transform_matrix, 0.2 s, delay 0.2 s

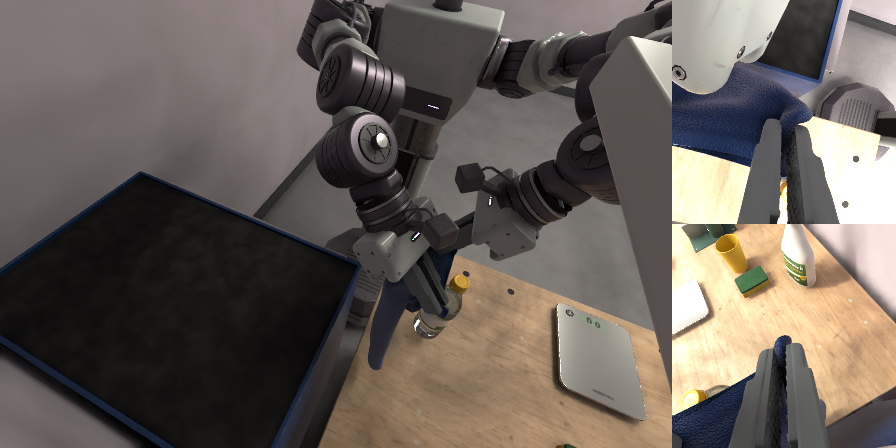R 713 177 256, 22 71 -67, 95 -31 0, 7. L 610 150 255, 2 -47 -88, -100 -4 0, 7. Camera 934 97 613, -62 -21 -76, -41 91 9
right matrix: 0.210 0.952 0.225 0.713 0.638 -0.307 0.706 0.177 0.741 -0.004 -0.672 0.256; gripper: 0.007
left matrix: 0.033 -0.999 0.018 0.610 -0.881 -0.038 -0.471 0.150 0.471 0.000 -0.882 0.255; gripper: 0.007

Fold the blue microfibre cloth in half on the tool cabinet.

right matrix: 0.210 0.950 0.231 0.715 0.639 -0.312 0.704 0.174 0.740 0.000 -0.672 0.256; gripper: 0.004
left matrix: 0.034 -0.999 0.012 0.610 -0.882 -0.036 -0.469 0.147 0.469 0.006 -0.883 0.253; gripper: 0.004
